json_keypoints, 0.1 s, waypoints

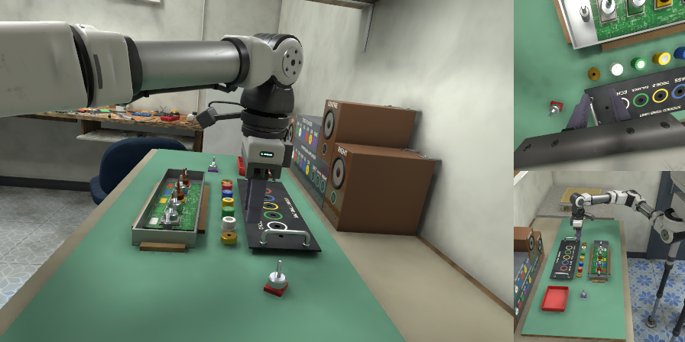R 720 -179 79, 0 5 -100, 16 99 5, 35. Base. Camera 579 -616 272, 29 92 -27, 95 -27 12
{"arm": {"points": [719.9, -184.6, 198.5, 715.6, -205.8, 77.3, 724.6, -151.4, 80.0]}, "base": [0.0, 0.0, 0.000]}

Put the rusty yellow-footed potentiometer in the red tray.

{"arm": {"points": [688.8, -147.9, 198.3, 685.4, -165.9, 76.5, 694.3, -111.7, 80.7]}, "base": [-0.5, -0.1, 0.000]}
